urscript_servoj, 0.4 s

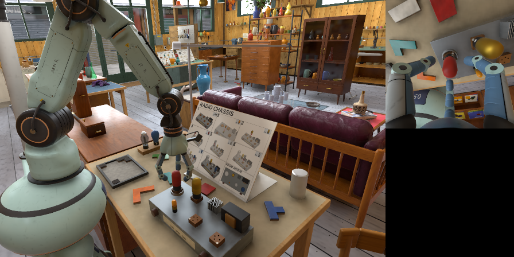R joints 39 20 126 4 31 91, 298 -242 125, -1 0 -100, -69 -73 1, 63, tips 0 -40 146, 34 20 147, -34 20 147. Torso joints 319. Base. Camera -58 -817 565, 56 74 -38, 78 -62 -5
servoj([0.6723, 0.3532, 2.2037, 0.0727, 0.5395, 1.5953])
rq_move(141)
set_thumb([0.000, -0.040, 0.146])
set_index([0.034, 0.020, 0.147])
set_middle([-0.034, 0.020, 0.147])
set_torso([0.319])
set_base([0.000, 0.000, 0.0000])

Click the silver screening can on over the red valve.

servoj([0.5991, 0.3479, 2.0528, 0.0523, 0.6948, 1.6907])
rq_move(140)
set_middle([-0.035, 0.020, 0.147])
